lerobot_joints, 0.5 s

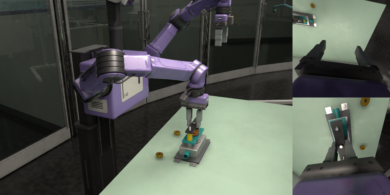R joints 127 32 60 104 -35 -90 -5, 473 -106 123, 0 0 -100, -100 -4 0, 28. L joints 153 35 54 76 9 -139 86, 475 242 393, 0 0 -100, 0 100 0, 94. Torso joints 684. Base. Camera 793 -1079 609, -45 82 -35, 88 47 -3
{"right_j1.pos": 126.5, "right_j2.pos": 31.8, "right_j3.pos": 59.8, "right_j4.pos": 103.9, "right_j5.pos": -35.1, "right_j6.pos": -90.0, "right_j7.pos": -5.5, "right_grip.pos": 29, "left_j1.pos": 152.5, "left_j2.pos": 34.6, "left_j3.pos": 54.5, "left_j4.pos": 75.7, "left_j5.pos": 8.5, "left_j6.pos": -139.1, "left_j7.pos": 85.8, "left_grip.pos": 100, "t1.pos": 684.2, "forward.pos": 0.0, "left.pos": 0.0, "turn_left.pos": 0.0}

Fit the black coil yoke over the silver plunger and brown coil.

{"right_j1.pos": 126.3, "right_j2.pos": 31.8, "right_j3.pos": 59.7, "right_j4.pos": 104.0, "right_j5.pos": -35.5, "right_j6.pos": -89.6, "right_j7.pos": -5.6, "right_grip.pos": 45, "left_j1.pos": 152.5, "left_j2.pos": 34.6, "left_j3.pos": 54.5, "left_j4.pos": 75.7, "left_j5.pos": 8.5, "left_j6.pos": -139.1, "left_j7.pos": 85.8, "left_grip.pos": 100, "t1.pos": 684.2, "forward.pos": 0.0, "left.pos": 0.0, "turn_left.pos": 0.0}
